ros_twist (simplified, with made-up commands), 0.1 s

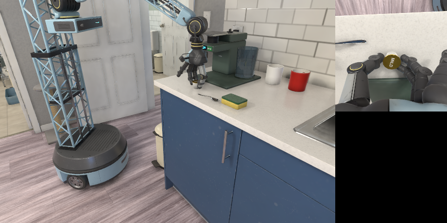R 917 -303 944, 0 1 -100, -64 77 0, 44, tips 0 -31 177, 30 126 155, 0 37 180, -30 28 176. Camera 988 -1391 1319, -18 88 -45, 98 19 -3

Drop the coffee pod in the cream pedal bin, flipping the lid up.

twist: {linear: {x: 0.000, y: 0.000, z: 0.000}, angular: {x: 0.00, y: 0.00, z: 0.00}}
gripper: {position: 0.032}
thumb: {thumb_x: 0.000, thumb_y: 0.022, thumb_z: -0.005}
index: {index_x: 0.000, index_y: 0.000, index_z: 0.000}
middle: {middle_x: 0.000, middle_y: -0.018, middle_z: 0.002}
ring: {ring_x: 0.000, ring_y: -0.015, ring_z: -0.001}
